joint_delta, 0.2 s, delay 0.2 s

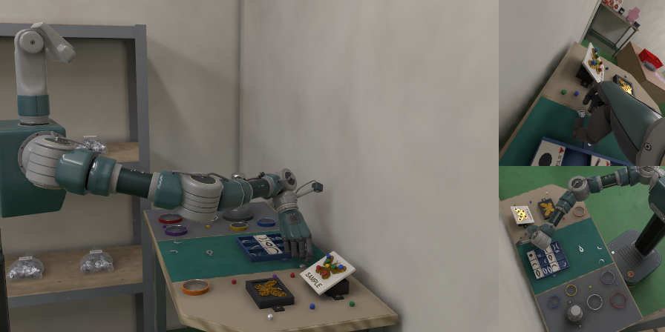R joints 75 29 -78 54 43 -105 132, 670 -318 17, 15 -5 -99, -31 -95 0, 17, tips 17 24 107, 17 69 108, 6 44 74, -10 41 65, -21 40 59. Torso joints 662. Base. Camera -128 -1411 573, 48 85 -22, 87 -49 1

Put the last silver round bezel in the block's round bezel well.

R499504496507500505480501t500500500i500500500m500499499r500500500l501499501 B500500500
